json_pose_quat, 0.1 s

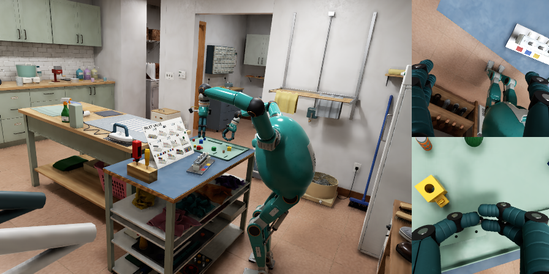R 472 -321 886, 28 30 -91, 92 -35 17, 0, tips 0 -9 129, 12 6 130, -12 8 131. L 398 425 1156, 0 -1 -100, 35 -94 1, 126, tips 0 75 145, 12 -74 147, -12 -74 147. Base. Camera -165 1854 1597, 34 -89 -29, -93 -37 7
{"right": {"position": [0.472, -0.321, 0.886], "rotation": [0.040, -0.796, -0.567, -0.206], "gripper": 0.000, "thumb": [0.000, -0.009, 0.129], "index": [0.012, 0.006, 0.130], "middle": [-0.012, 0.008, 0.131]}, "left": {"position": [0.398, 0.425, 1.156], "rotation": [0.003, 0.984, 0.176, 0.001], "gripper": 0.126, "thumb": [0.000, 0.075, 0.145], "index": [0.012, -0.074, 0.147], "middle": [-0.012, -0.074, 0.147]}, "base": [0.000, 0.000, 0.000]}

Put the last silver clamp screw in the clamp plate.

{"right": {"position": [0.467, -0.329, 0.890], "rotation": [0.077, -0.713, -0.647, -0.258], "thumb": [0.000, -0.008, 0.129], "index": [0.012, 0.005, 0.130], "middle": [-0.012, 0.006, 0.129]}}
